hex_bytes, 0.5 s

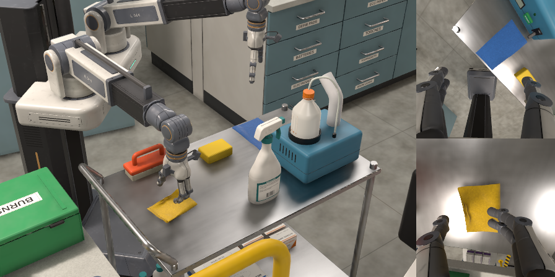R -103 1115 1327, -4 100 6, 69 7 -72, 70, tips 0 -76 145, 12 11 146, -12 11 146. L 149 941 1783, 0 100 0, -18 0 -98, 126, tips 0 75 145, 12 -74 147, -12 -74 147. Camera 2020, -1 57 82, 100 1 0

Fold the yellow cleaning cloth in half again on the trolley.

8077BF3DC7587F58000A6800841803800AE17FD800ACF801800800800800800800000800800800800800800800800800
